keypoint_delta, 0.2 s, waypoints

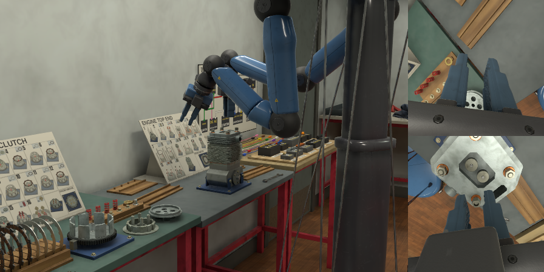R 102 262 2107, 0 100 0, -43 0 90, 21. L -62 247 1835, -43 85 30, 90 42 9, 22. Base. Camera 1349, 0 17 99, 100 0 0

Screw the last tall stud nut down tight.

R513503503514501512485501489 L500500500 B500500500
